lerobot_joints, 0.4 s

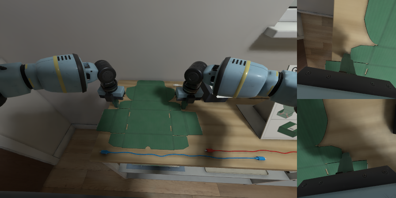R joints 124 31 -103 86 91 -78 51, 575 -168 12, 0 -1 -100, 7 -100 1, 0. L joints 127 33 -108 88 94 -75 49, 572 188 12, 0 0 -100, -9 -100 0, 0. Torso joints 315. Base. Camera 221 3 454, 67 3 -74, 4 -100 0
{"right_j1.pos": 123.8, "right_j2.pos": 30.5, "right_j3.pos": -102.8, "right_j4.pos": 86.0, "right_j5.pos": 91.4, "right_j6.pos": -78.2, "right_j7.pos": 51.4, "right_grip.pos": 0, "left_j1.pos": 127.0, "left_j2.pos": 33.2, "left_j3.pos": -107.6, "left_j4.pos": 88.2, "left_j5.pos": 93.7, "left_j6.pos": -74.5, "left_j7.pos": 49.0, "left_grip.pos": 0, "t1.pos": 314.5, "forward.pos": 0.0, "left.pos": 0.0, "turn_left.pos": 0.0}

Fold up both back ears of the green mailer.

{"right_j1.pos": 123.7, "right_j2.pos": 29.8, "right_j3.pos": -102.6, "right_j4.pos": 85.4, "right_j5.pos": 91.7, "right_j6.pos": -78.3, "right_j7.pos": 51.2, "right_grip.pos": 0, "left_j1.pos": 126.9, "left_j2.pos": 32.7, "left_j3.pos": -107.4, "left_j4.pos": 87.8, "left_j5.pos": 93.7, "left_j6.pos": -74.4, "left_j7.pos": 48.8, "left_grip.pos": 0, "t1.pos": 314.6, "forward.pos": 0.0, "left.pos": 0.0, "turn_left.pos": 0.0}
